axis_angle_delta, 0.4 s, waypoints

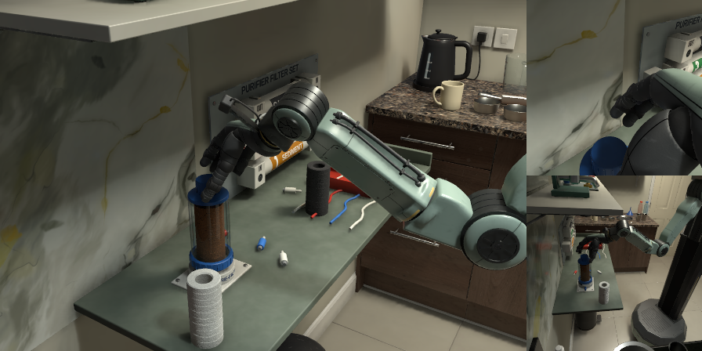R 768 -130 221, 58 8 -81, 21 -97 6, 98, tips 19 -3 148, 31 114 150, 8 115 150, -13 48 80. Camera 511 745 646, 16 -89 -42, -98 -17 0

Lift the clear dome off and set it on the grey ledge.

position: 0.0 0.1 -5.8; rotation: 0.23 -0.23 -0.95 16.1; thumb: 0.0 0.0 0.0; index: 0.0 -0.1 0.0; middle: 0.0 0.0 0.0; ring: 0.0 0.0 0.0
